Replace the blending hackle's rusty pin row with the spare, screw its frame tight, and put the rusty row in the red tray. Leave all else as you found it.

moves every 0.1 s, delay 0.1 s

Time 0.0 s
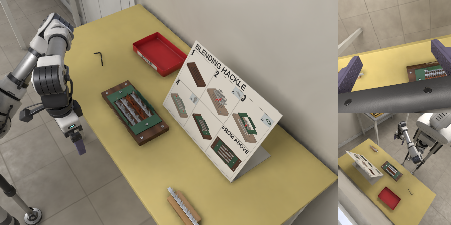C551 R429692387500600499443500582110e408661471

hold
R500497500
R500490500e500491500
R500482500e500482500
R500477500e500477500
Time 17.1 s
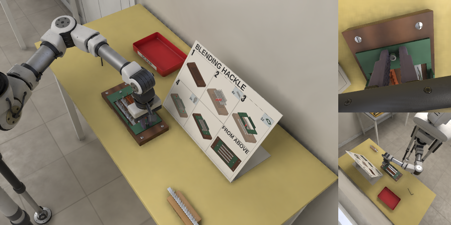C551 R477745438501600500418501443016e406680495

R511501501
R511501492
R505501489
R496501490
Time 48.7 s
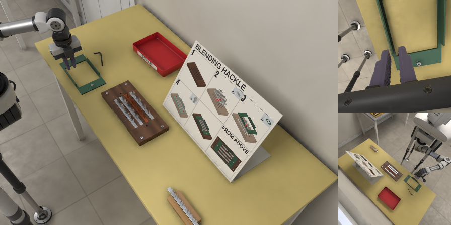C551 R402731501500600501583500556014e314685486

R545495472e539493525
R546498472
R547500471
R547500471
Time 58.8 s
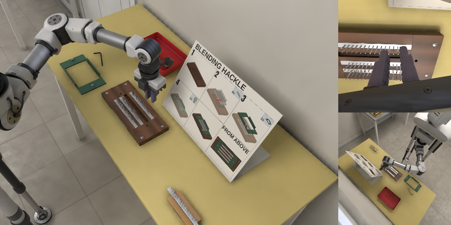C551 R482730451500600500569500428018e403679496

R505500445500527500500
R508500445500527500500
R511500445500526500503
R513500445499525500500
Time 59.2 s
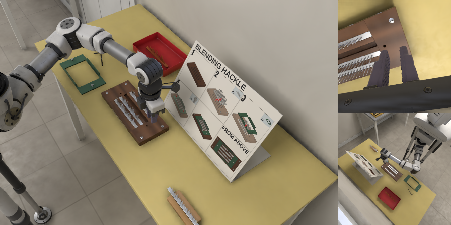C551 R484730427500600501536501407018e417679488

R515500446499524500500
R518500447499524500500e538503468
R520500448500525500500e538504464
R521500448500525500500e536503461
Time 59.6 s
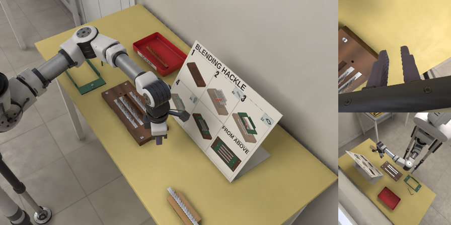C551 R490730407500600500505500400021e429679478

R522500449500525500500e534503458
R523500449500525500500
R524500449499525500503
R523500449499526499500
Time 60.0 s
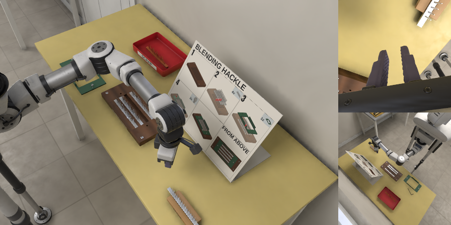C551 R501730383499600500464500407021e447680455

R523500449499526499505
R522501451500529499500
R522502453500532500500
R520504457500527500500
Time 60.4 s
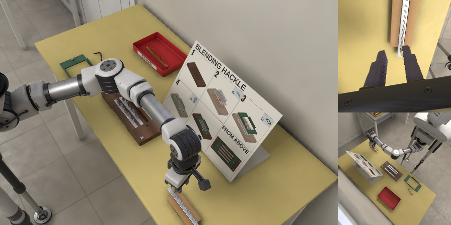C551 R509730364499600500433500426026e453681439

R518507461499518499500
R514512471499509499500
R510515481
R505512491
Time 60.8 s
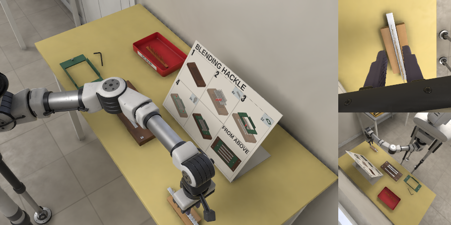C551 R515734350499600500418499443026e457683420

R502505497500500499500
hold
R500500501500500500500
hold
R500500500500498500500
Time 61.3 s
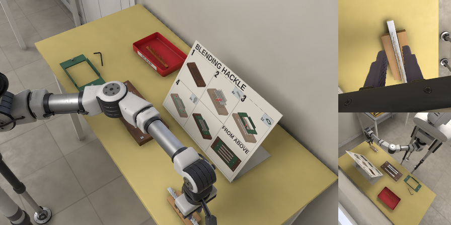C551 R516736348500600500418500443026e457684417

R501500499500497500500
hold
R500500499500499500500
hold
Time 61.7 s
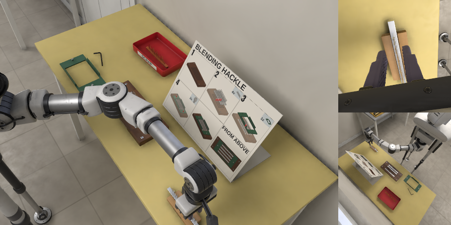C551 R516736348500600500419500441026e457684417

hold
hold
R500500501
hold
hold
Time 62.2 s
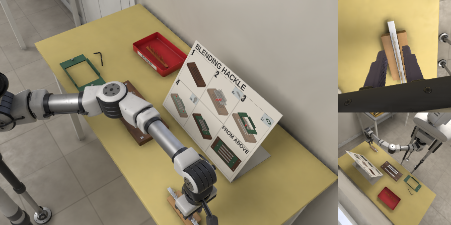C551 R516736348500600500419500441026e457684417

hold
R497500505
R493500510
R492499512
R493500509
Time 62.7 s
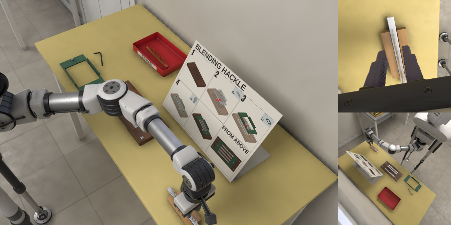C551 R514736351500600500419500441026e457684422

R496500505
hold
R500500500
hold
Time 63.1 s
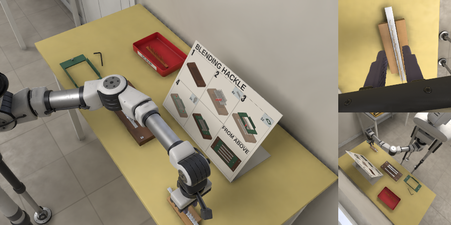C551 R513736353500600500419500441026e457684424

R501500498
R507500489500502500500
R515500477500504500500
R520500467500505500500
R522500464500506500500
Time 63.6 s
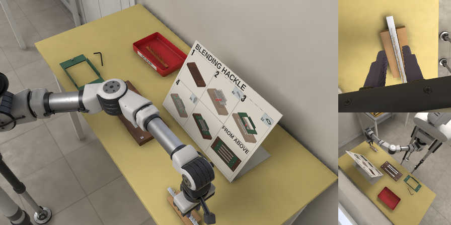C551 R517736346500600500417500444026e457684411

R520500468500505500500
R515501476
R508501487
hold
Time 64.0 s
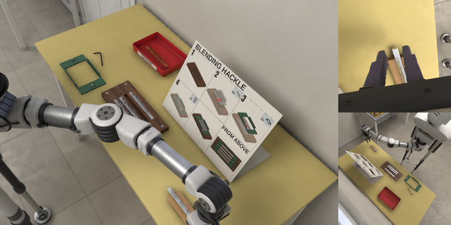C551 R524736335499600500414499448026e455685393

hold
R501500500
hold
hold
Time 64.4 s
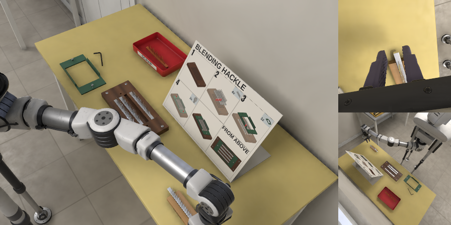C551 R524736334500600500415500448026e455685391

R493500512500499500496
R485501524500498499490
R479502535500496499500
R477504535500496500489
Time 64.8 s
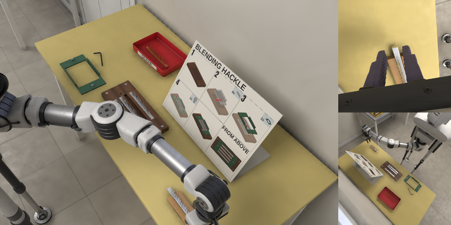C551 R521736340501600500415501447018e457684408

R483514526
R491524514
R496524505500499501500
R499517501
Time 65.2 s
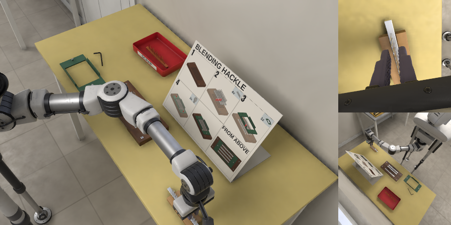C551 R515742349501600500417501444014e457687420

R500508501
R500503501
hold
R500500500500500500486
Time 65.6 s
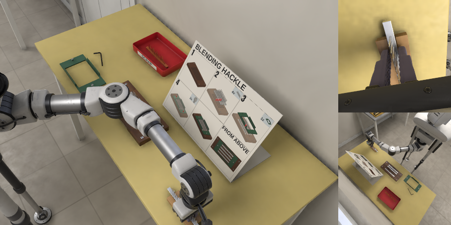C551 R515746350500600500418500443014e458689420

hold
hold
hold
hold
hold
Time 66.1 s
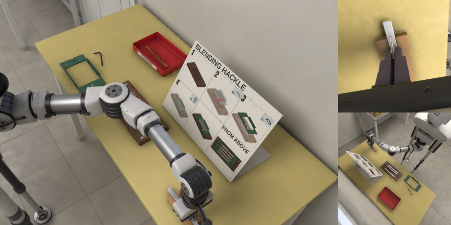C551 R515746350500600500417500444003e458689420

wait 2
R500488500
R499476502
R497466507
R494465513
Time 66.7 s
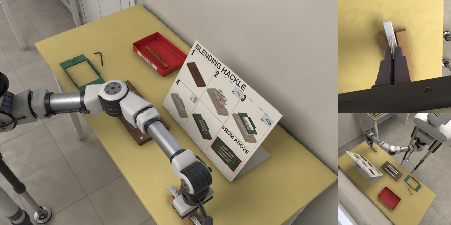C551 R514738351500600500418500443003e457685422

R489468523e496488524
R486475533
R483484542501500500500
R480491546502500499500
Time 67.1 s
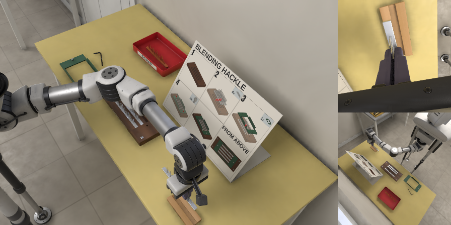C551 R509727364501600500418501443003e454680436

R478496549503500499500
R478498550
R478500551502500500500
R478500551502500500500
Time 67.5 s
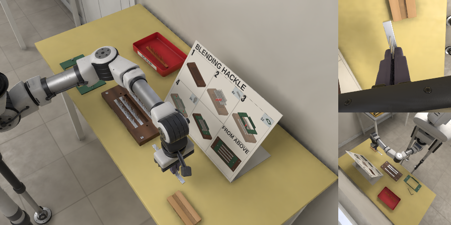C551 R500726384503600503418504443003e446679456

R477500551502500500500
R477500551502500500500
R478500551502500500500
R478500551502500500500e466505537
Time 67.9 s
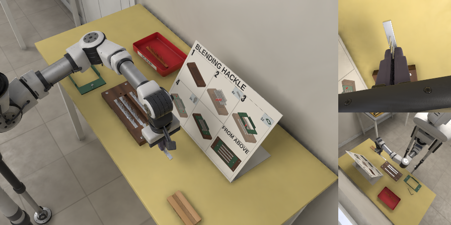C551 R492727403504600505418506444003e437678470

R478500551e464506535
R478500550502500500500
R478500550
R478500549502500500500
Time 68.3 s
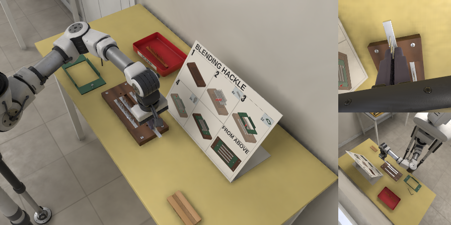C551 R483727425505600507418508444003e421680485

R479501547502500500500
R481503544502500499500
R483507540
R485511534501500500500
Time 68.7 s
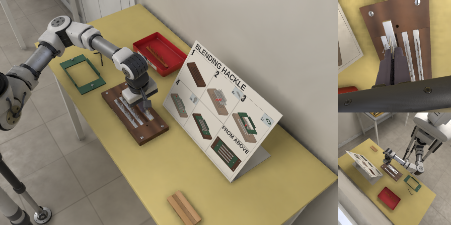C551 R475728444506599509418511444003e404681495

R490519523
R495525511
R499526503
R500522501e500514501
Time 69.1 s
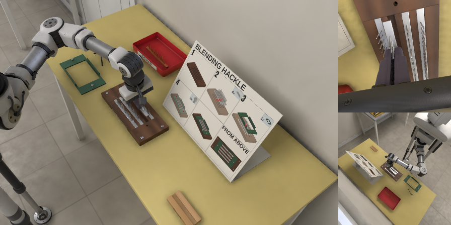C551 R471736452506599510418511444003e395685500

R500512500
R499504500
hold
hold
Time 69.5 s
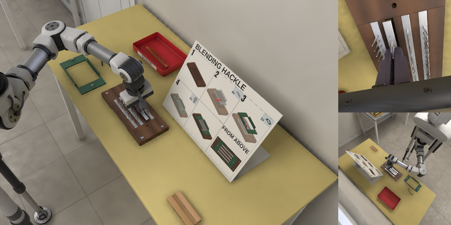C551 R471741452506599510418511444003e394689500

hold
R500501500501500501500
R499502500
R499503500
R499503499
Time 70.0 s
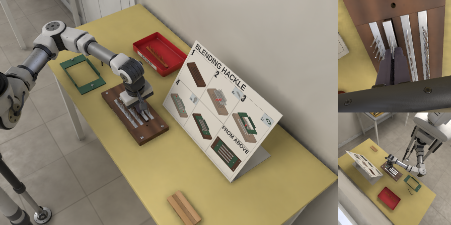C551 R471742452506599511418511444003e395689500

R500503499
R500502498500500501500
R499501498499500502500
R499500498497500503500
